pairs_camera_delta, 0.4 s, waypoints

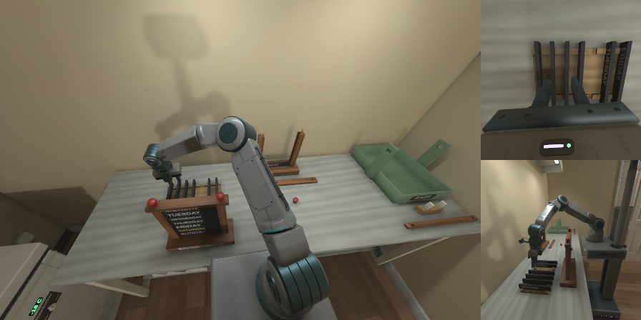R -328 105 800, -1 56 83, 98 -16 12, 37. Base. Camera 799, 0 -71 -71

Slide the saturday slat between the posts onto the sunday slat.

position x=-25 y=+21 z=+19 rotation rx=+0.3 ry=+2.4 rz=+4.3 | base forward=+0 left=+0 turn_left=+0.0
